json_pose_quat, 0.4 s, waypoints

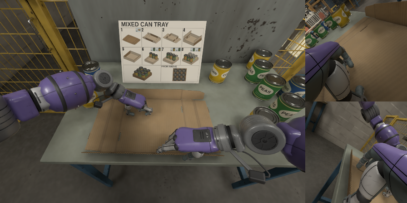R 281 -59 945, 2 37 -93, 12 92 37, 49, tips 15 3 124, 15 91 126, 6 43 74, -10 40 66. L 480 59 855, -1 -16 -99, 11 98 -16, 30, tips 18 -16 107, 16 -78 107, 6 -43 74, -10 -40 66. Base. Head 1 50. Camera 145 0 1352, 64 1 -77, 1 -100 0
{"right": {"position": [0.281, -0.059, 0.945], "rotation": [0.002, -0.059, -0.980, -0.188], "gripper": 0.049, "thumb": [0.015, 0.003, 0.124], "index": [0.015, 0.091, 0.126], "middle": [0.006, 0.043, 0.074], "ring": [-0.010, 0.040, 0.066]}, "left": {"position": [0.480, 0.059, 0.855], "rotation": [0.000, -0.057, -0.995, 0.082], "gripper": 0.030, "thumb": [0.018, -0.016, 0.107], "index": [0.016, -0.078, 0.107], "middle": [0.006, -0.043, 0.074], "ring": [-0.010, -0.040, 0.066]}, "base": [0.000, 0.000, 0.000], "head": [0.012, 0.873]}

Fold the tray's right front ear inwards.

{"right": {"position": [0.261, -0.128, 0.939], "rotation": [0.026, 0.088, -0.970, -0.224], "gripper": 0.048, "thumb": [0.014, 0.003, 0.125], "middle": [0.006, 0.043, 0.075]}, "left": {"position": [0.478, 0.062, 0.845], "rotation": [0.006, -0.053, -0.995, 0.086], "gripper": 0.033, "thumb": [0.018, -0.011, 0.106], "index": [0.016, -0.078, 0.108], "middle": [0.006, -0.044, 0.074]}, "base": [0.000, 0.000, -0.001]}
